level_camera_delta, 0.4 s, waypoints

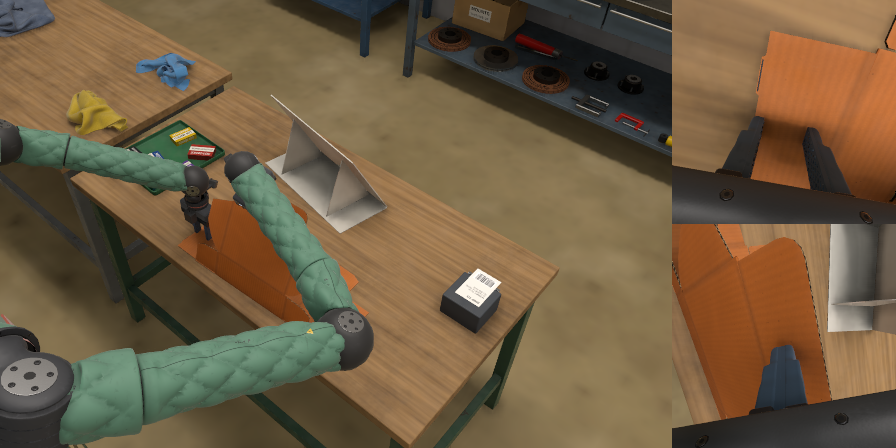R -182 1194 1256, 12 89 43, 57 -42 71, 0. L -394 1456 1396, 0 100 0, 78 0 -62, 40. Base. Camera 2251, 1 71 70, 100 -1 0

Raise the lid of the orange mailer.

R549549563501500500501 L500510500500500500501 B500500500
